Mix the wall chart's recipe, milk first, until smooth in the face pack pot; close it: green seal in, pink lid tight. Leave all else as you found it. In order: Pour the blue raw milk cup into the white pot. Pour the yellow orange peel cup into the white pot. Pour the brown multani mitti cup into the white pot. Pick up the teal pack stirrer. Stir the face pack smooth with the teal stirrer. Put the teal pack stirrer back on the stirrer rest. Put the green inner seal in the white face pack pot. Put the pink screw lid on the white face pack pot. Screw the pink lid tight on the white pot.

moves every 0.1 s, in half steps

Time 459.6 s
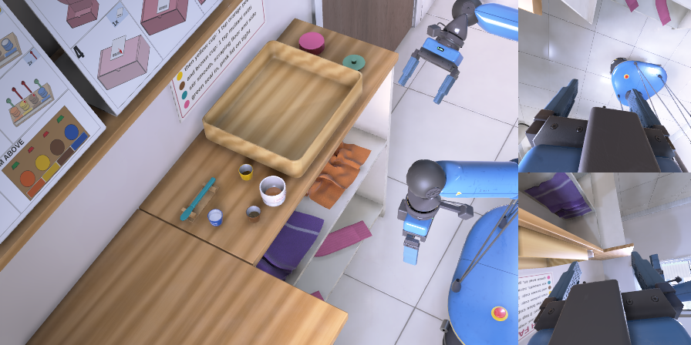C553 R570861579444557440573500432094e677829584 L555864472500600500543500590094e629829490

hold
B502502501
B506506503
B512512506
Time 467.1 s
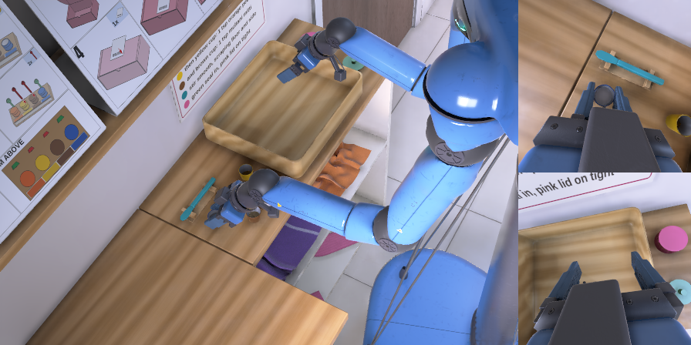C553 R491862612446577535555500584094e589830548 L437884511439576520531500595035e541827458

L504482501
L514464508501492498500
L533446515500480494500
L549440523502466488500
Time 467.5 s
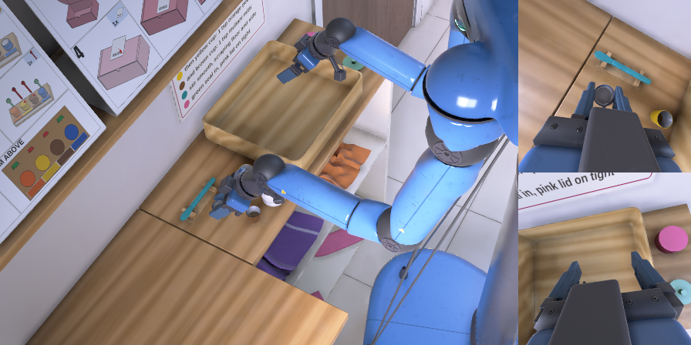C553 R491862612446577535555500584094e589830548 L442875513440578514521499598035e543827458

L561446530504456484500
L569456533504450484500
L573466534504448484500
L573478534505446482500
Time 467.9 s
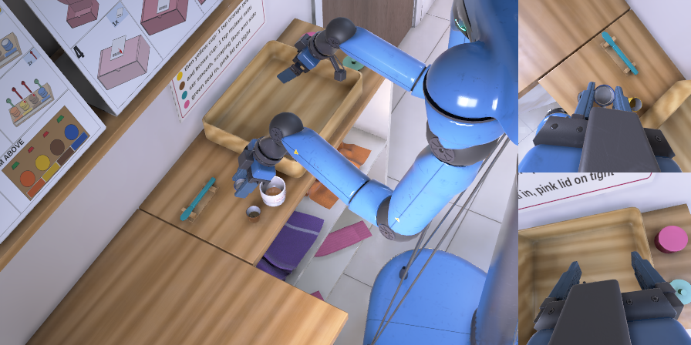C553 R491862613446577535555500584094e589830548 L456867520446584498488495599035e543826464

L573486534503446482500
L573494532503446480500
L570500531505446482500
L560508527505450482500
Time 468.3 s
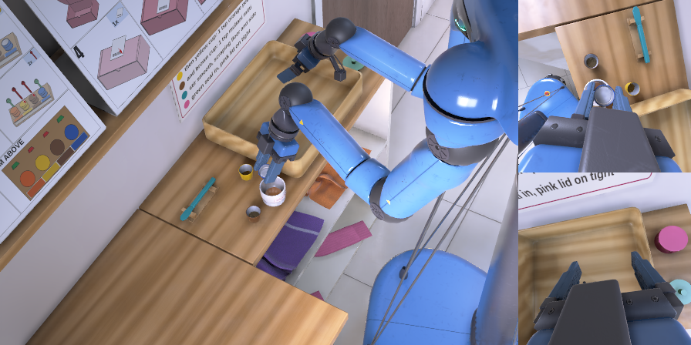C553 R491862612446577535555500584094e589830548 L473866527463591480445496584035e540823473

L549514523504456484500
L533514515502466488500
L519512507501478492500
L507508503501488496500
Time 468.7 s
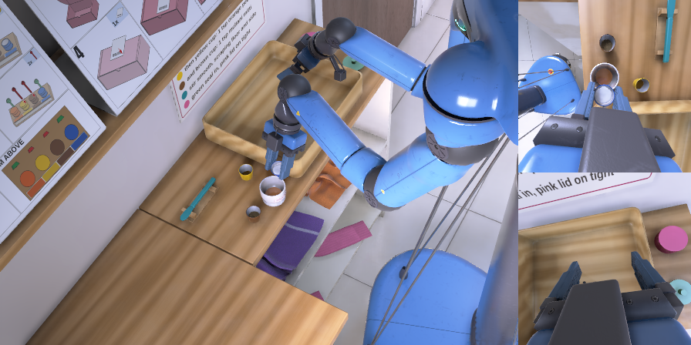C553 R491862613446577535555500584094e589830548 L479869530476594475428500569035e538820479

hold
hold
hold
hold
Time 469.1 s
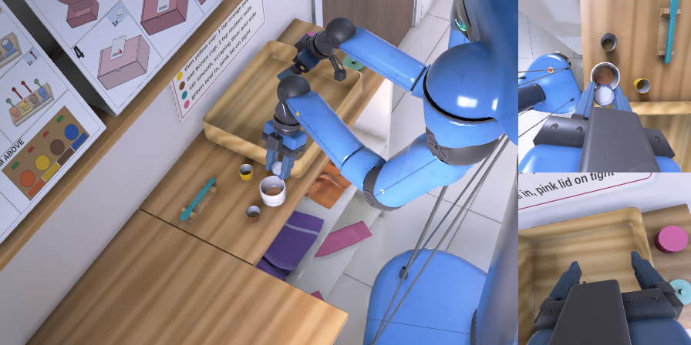C553 R491862612446577535555500584094e589830548 L479869530476594475427500569035e538820479

hold
hold
hold
hold
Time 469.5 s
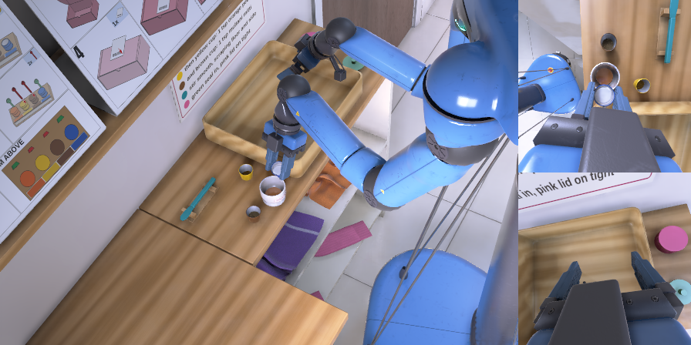C553 R491862612446577535555500584094e589830548 L479869530476594475427500569035e538820479

hold
L502500501507498492500
L502500501517496483500
L499500502526492476500
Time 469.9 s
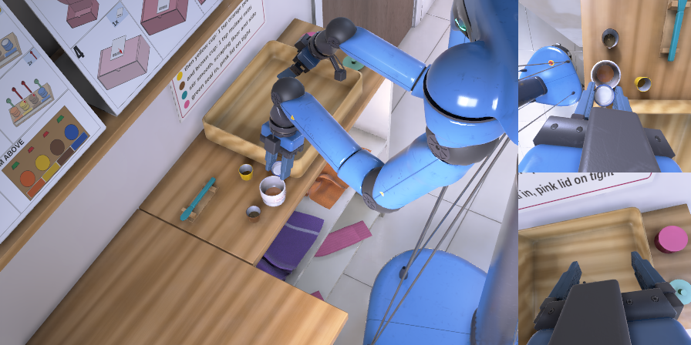C553 R491862613446577535555500584094e589830548 L479869530482596480426500568035e537821478

L501500503535490469500
L499498502541490466500
L498498499540490468500
L497500501540490468500
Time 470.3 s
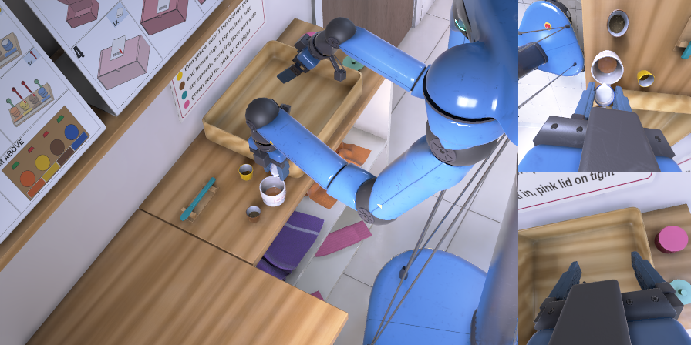C553 R491862612446577535555500584094e589830548 L479869531509599512421500561035e533822472

L498502499542490469500
L498504499542490469500
L496502499542488469500
L496502499543488471500
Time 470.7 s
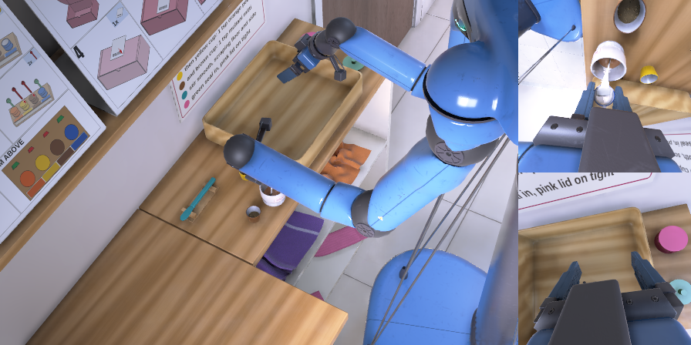C553 R491862612446577535555500584094e589830548 L478870531529585543416501554035e530822465

L497502497544490474500
L497504497544490474500
L495504496544490474500
L496500494546490475500
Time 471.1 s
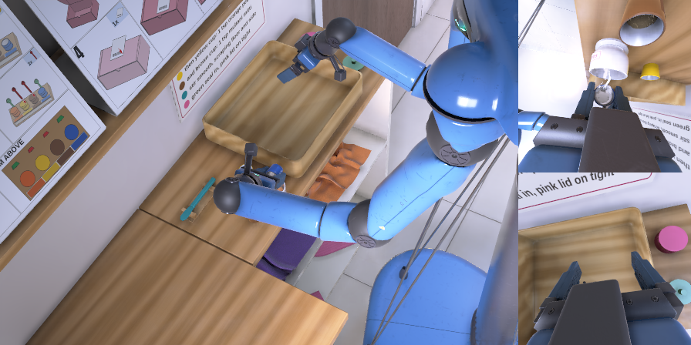C553 R491862612446577535555500584094e589830548 L477871530538563568413500549035e528823459

L496496494545488477500
L495496496545488478500
L497496497541490481500
L497498497529494485500
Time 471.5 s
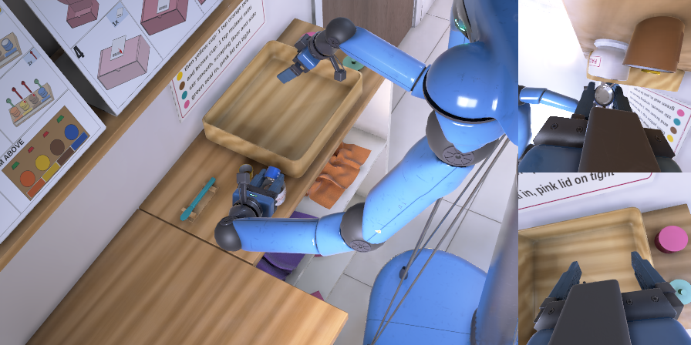C553 R491862612446577535555500584094e589830548 L477870529539527588409500541035e524821457

L499498497518496492500
hold
hold
hold
